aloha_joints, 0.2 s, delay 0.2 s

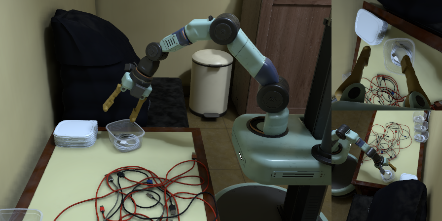R joints 19 35 88 19 30 47, 488 -108 109, 50 0 -87, -85 -17 -49, 77. Torso joints 305. Camera 386 882 627, -4 -89 -46, -100 3 3
[0.331, 0.603, 1.543, 0.333, 0.522, 0.821, 0.77, 0.305]

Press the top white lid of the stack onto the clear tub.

[0.302, 0.624, 1.477, 0.262, 0.562, 1.580, 1.00, 0.305]
